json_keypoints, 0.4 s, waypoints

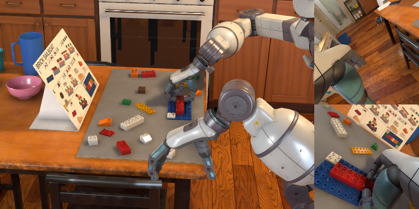R 640 -220 26, 2 -1 -100, 100 -4 2, 14, tips 24 34 133, 27 80 135, 9 56 78. L 621 594 229, 0 0 -100, -100 0 0, 119, tips 21 13 152, 30 -130 154, 6 -130 154. Base. Camera 632 1672 969, 5 -89 -45, -100 -6 1
{"right": {"points": [637.2, -218.3, 146.1, 622.7, -218.9, 25.8, 656.4, -220.2, 26.5], "thumb": [24.4, 34.3, 133.0], "index": [26.6, 80.5, 135.5], "middle": [8.6, 56.1, 78.3]}, "left": {"points": [621.3, 593.8, 349.1, 551.8, 593.8, 229.1, 690.8, 593.8, 229.1], "thumb": [21.4, 13.5, 151.9], "index": [29.9, -129.6, 153.6], "middle": [5.8, -130.1, 154.5]}, "base": [0.0, 0.0, 0.000]}

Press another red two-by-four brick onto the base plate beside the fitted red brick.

{"right": {"points": [637.7, -218.7, 137.3, 629.6, -219.2, 17.1, 649.6, -219.8, 17.4], "thumb": [26.4, 47.2, 128.5], "index": [28.6, 66.0, 128.0], "middle": [8.6, 56.2, 78.3]}, "left": {"points": [621.3, 593.9, 349.3, 551.8, 593.8, 229.3, 690.8, 594.0, 229.3]}, "base": [-0.2, 0.2, 0.000]}
